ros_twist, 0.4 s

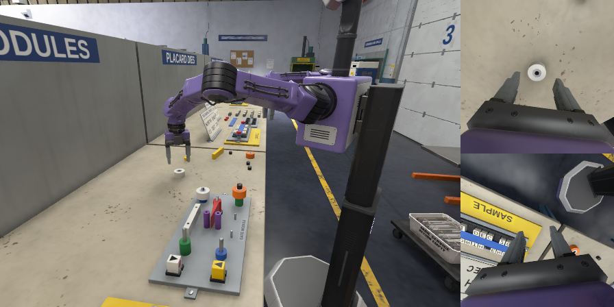R 459 -240 1032, 0 0 -100, -90 43 0, 50. L 540 377 937, 0 0 -100, -57 -82 0, 68. Base. Camera -171 977 1307, 56 -75 -35, -80 -60 2

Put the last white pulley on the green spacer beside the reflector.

right_twist: {linear: {x: 0.000, y: 0.000, z: 0.000}, angular: {x: 0.00, y: 0.00, z: 0.00}}
right_gripper: {position: 0.050}
left_twist: {linear: {x: 0.000, y: 0.000, z: -0.023}, angular: {x: 0.00, y: 0.00, z: 0.00}}
left_gripper: {position: 0.068}
cmd_vel: {linear: {x: 0.000, y: 0.000}, angular: {z: 0.000}}
